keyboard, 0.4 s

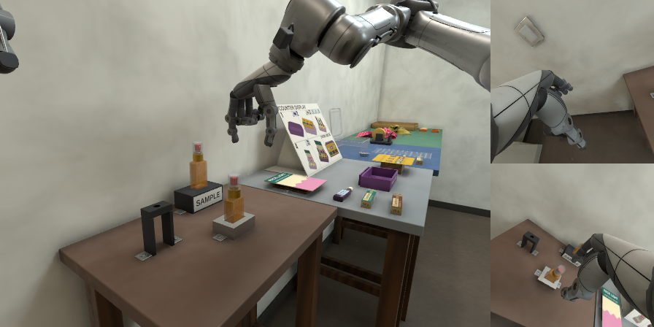R 11 78 536, 0 100 0, -81 0 59, 40, tips 12 12 134, 17 89 135, 7 47 80, -11 43 71. L -209 -27 196, 0 100 0, 98 0 -20, 104, tips 9 10 133, 25 -112 135, 6 -113 135, -11 -113 131. Camera 292, 0 24 97, 100 -1 0

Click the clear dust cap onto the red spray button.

esc
